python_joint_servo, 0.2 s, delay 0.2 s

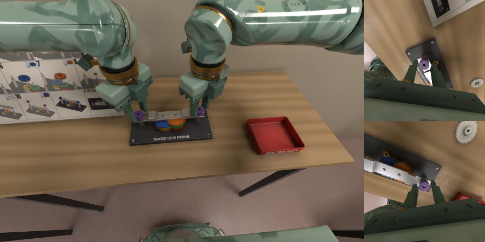R joints 114 28 -93 112 -116 107 14, 460 -78 88, 0 0 -100, 58 -82 0, 33. L joints 119 30 -98 114 131 -101 -14, 458 91 90, 1 0 -100, 79 -62 1, 33. Torso joints 202. Base. Camera 201 -6 403, 57 -5 -82, -9 -100 0
right.servo_j([1.984, 0.485, -1.623, 1.946, -2.027, 1.865, 0.246])
right.gripper.move(0.033)
left.servo_j([2.069, 0.521, -1.713, 1.981, 2.294, -1.768, -0.249])
left.gripper.move(0.033)
torso.move(0.202)
base.move(0.000, 0.000, 0.000)

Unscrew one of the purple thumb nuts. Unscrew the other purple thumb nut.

right.servo_j([1.894, 0.485, -1.522, 1.946, -2.138, 1.980, 1.154])
left.servo_j([1.908, 0.531, -1.534, 1.981, 2.308, -1.974, -1.091])
